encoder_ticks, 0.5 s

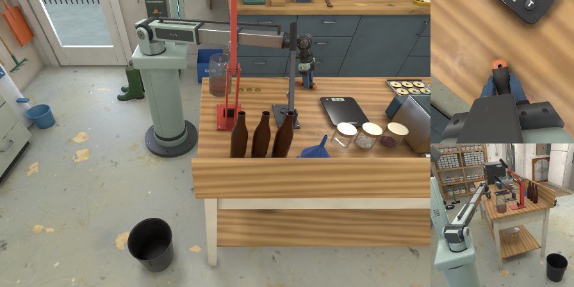R joints -66 95 213 213 -6 -75 17, 474 902 878, 23 27 -94, 76 -65 0, 33. Camera 1597 402 1588, -69 0 -72, 0 100 0
1296,3130,213,213,1982,1190,2240,33

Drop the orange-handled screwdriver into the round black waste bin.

1295,3159,206,206,1982,1162,2238,0
